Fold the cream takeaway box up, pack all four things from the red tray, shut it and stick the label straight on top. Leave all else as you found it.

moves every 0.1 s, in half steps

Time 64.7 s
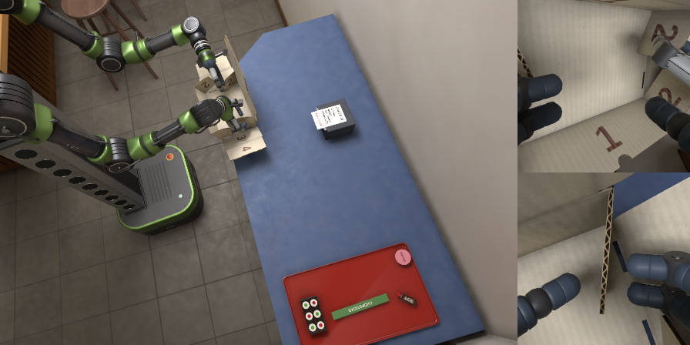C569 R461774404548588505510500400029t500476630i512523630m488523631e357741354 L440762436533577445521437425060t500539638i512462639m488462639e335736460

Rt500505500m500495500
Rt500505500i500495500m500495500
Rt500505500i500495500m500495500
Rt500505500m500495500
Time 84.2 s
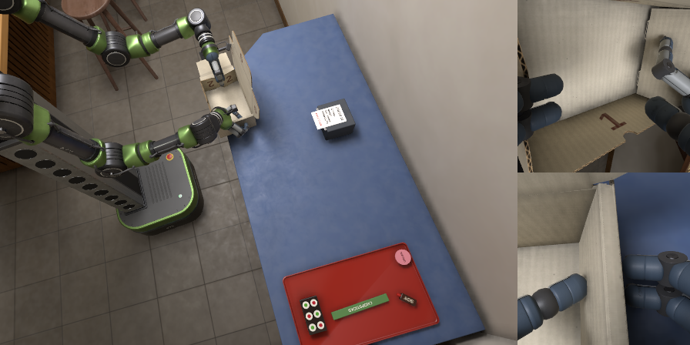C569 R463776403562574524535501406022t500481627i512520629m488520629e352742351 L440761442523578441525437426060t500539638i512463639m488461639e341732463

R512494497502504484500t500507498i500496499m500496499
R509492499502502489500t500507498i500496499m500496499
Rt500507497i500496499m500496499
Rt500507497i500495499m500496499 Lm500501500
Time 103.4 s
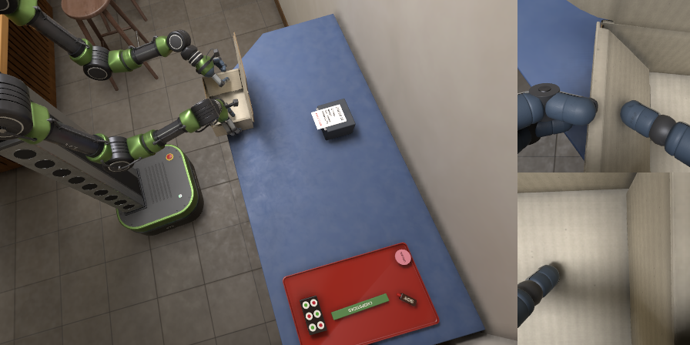C569 R452780405537593504527493404067t500456644i512541644m488541644e358740355 L445771455565575513523497403023t500520629i512487611m488472630e322740454

Ri500501500 L516548509511494491500
Rt500499501i500499498m500499498 L517544508511494491500
Rt500498501i500501500m500501500 L516540506508496490500
Ri500505503m500505502 L514536503506498491500
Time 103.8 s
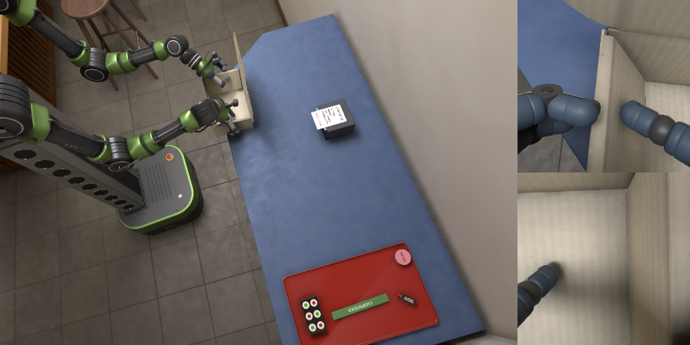C569 R452780405537593504527493404068t500456644i512541643m488541644e359740355 L446771456570569519525500403022t500520629i512488610m488473630e319741453

Rm500505503
hold
L512536504
hold
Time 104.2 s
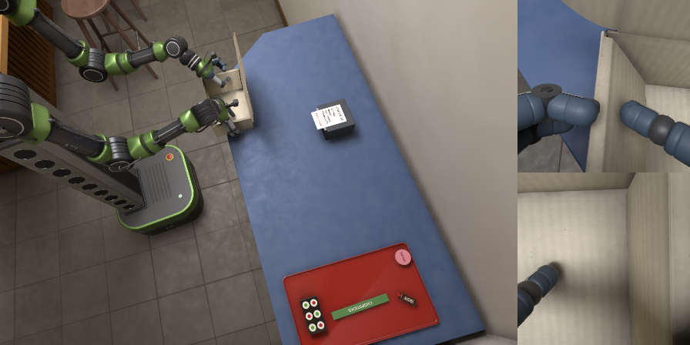C569 R452780405537593504527493404072t500456644i512546646m488546646e358740355 L446770456572567519526501403022t500520629i512488611m488473630e317741453

Rt500500501i500494495m500494496
Rt500498501i500496497m500496498
Ri500502501m500501501
L509534503
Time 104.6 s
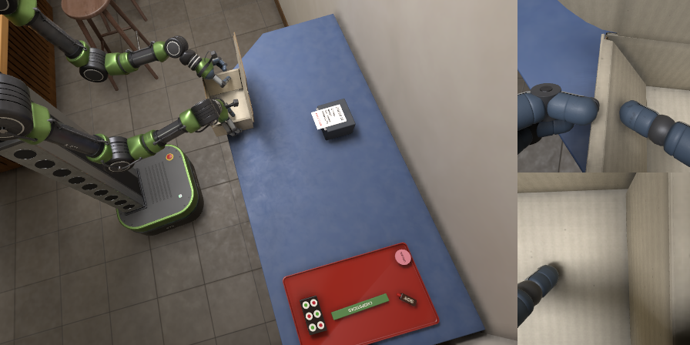C569 R452780405536593504527493404071t500456644i512544645m488544645e358740355 L446770456572567519526501403022t500519629i512488612m488473630e318741453

L509532503
L509530503
Rt500500501i500494496m500495496
hold
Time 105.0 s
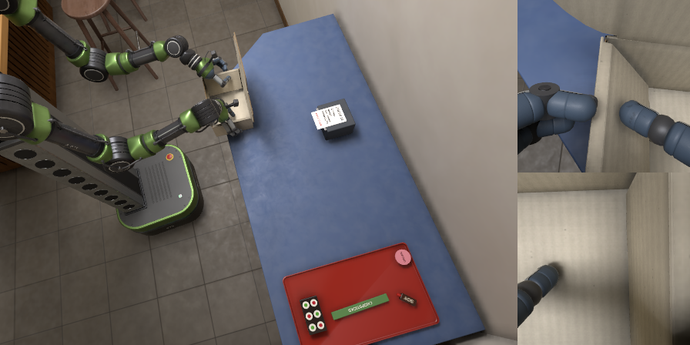C569 R452780405536593504527494404069t500456644i512542644m488542644e358740355 L447770456572567520526501403022t500519629i512487615m488473630e318741453

Rt500497501i500500501m500502501 L507534503
Ri500505503
hold
hold
L507530503
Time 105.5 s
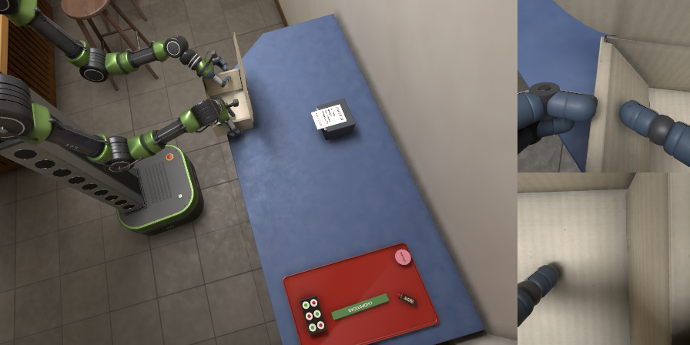C569 R452780405536593504527493404073t500456644i512546646m488546647e358740355 L447770456572567520526501403022t500519629i512487615m488473630e318741453

L507528503
hold
hold
L507528503
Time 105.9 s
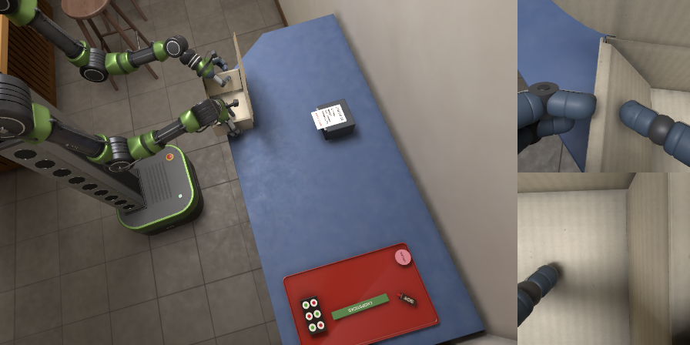C569 R452780405536593504527494404073t500456644i512546646m488546647e358740355 L447769456572567520526501403023t500519629i512486617m488473630e318741453

hold
Lt500496498i500493512m500502499
hold
Lt500495498i500494512m500503499
L505526504t500496498i500498507m500501500
L502512506t500499499i500500503
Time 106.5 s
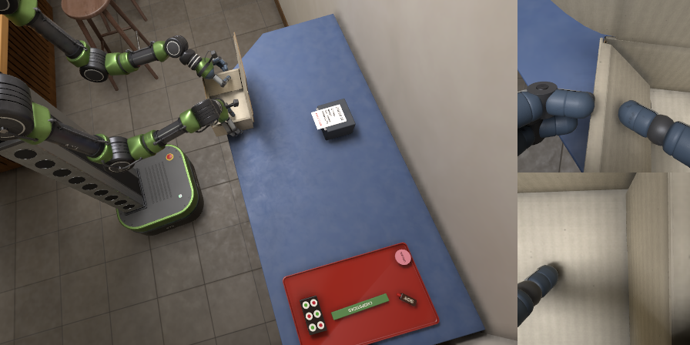C569 R452780405536593504527494404073t500456644i512546646m488546647e358740355 L447769456572567520526501403021t500519629i512486618m488475629e318741453

L499500506t500501500i500500501m500498500
L497496507t500503500i500498500m500496500
L497496509t500504500i500496500m500495500
L498498511t500504500i500496500m500494502
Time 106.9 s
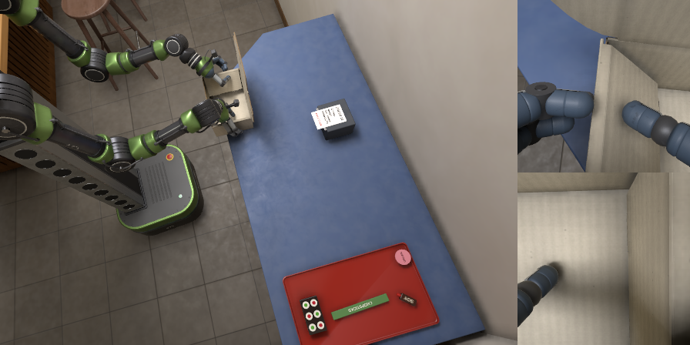C569 R452780405535593505528494404073t500456644i512546646m488546647e358740355 L446769457571568519526501403027t500522629i512485618m488472629e318741453

L498502508498502501500t500512500i500490507m500493506
L497506507t500513500i500488510m500496503
L498512504497504502500t500512500i500489509m500500498
L499520498496504505500t500507500i500492506m500502497
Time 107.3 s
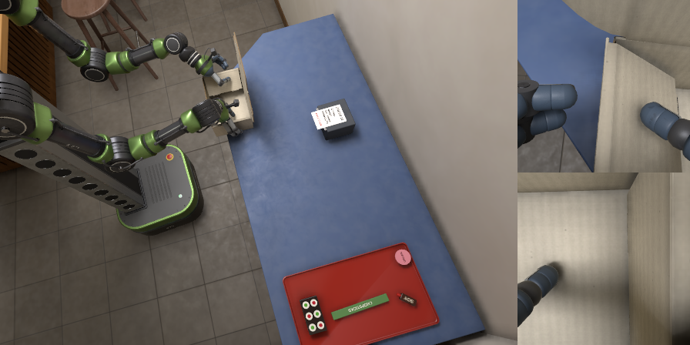C569 R452780405535593505528494404072t500456644i512546646m488546647e358740355 L445769458570569518525500403049t500536629i512473627m488467633e317741453

L503526493496504505500t500501501i500501504m500504498
L506530494496502505500t500497500m500505499
L506530494i500504501m500505500
L508526497499500506500t500497500i500505500m500505500
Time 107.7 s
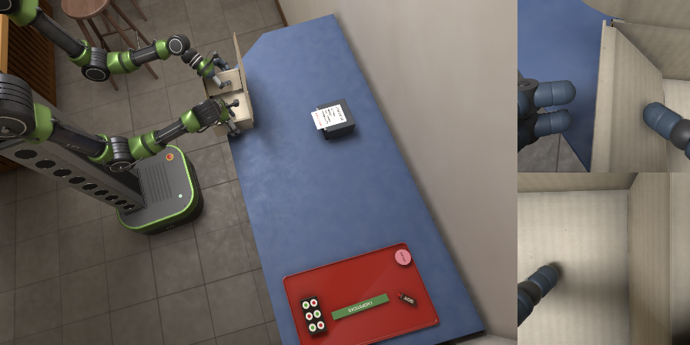C569 R452780405536593505528494404073t500456644i512546646m488546647e358740355 L446773457569571515523498403045t500535629i512473631m488472630e319741454

L506522498499500506500i500505500m500505500
L504514502501500504500i500505500m500505500
L503510505502498503500i500505500m500505500
L502508506i500505500m500505500
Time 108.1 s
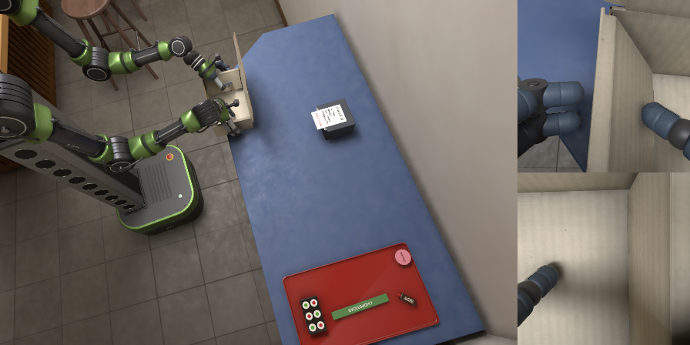C569 R452780405536593505528494404073t500456644i512546646m488546647e358740355 L446776457567573515523499403039t500534629i512479631m488477630e320741454

L502506503503498501500i500505500m500505500
L506502501503498498500i500505500m500505500
L508498497506498494500i500505500m500505500
L508496497505498489500i500505500m500505500
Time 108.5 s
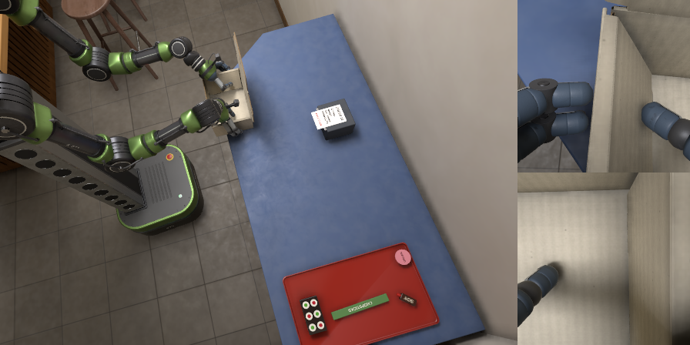C569 R452780405536593505528494404072t500456644i512546646m488546647e358740355 L447776457567572517524501403033t500534629i512485631m488483630e320741453

L506494498505498489500i500505500m500505500
Li500500499m500505500
Rt500500501i500498499m500498499 L503496501t500491498i500505497m500504498
Ri500494495m500494496 Lt500484494i500510494m500508495
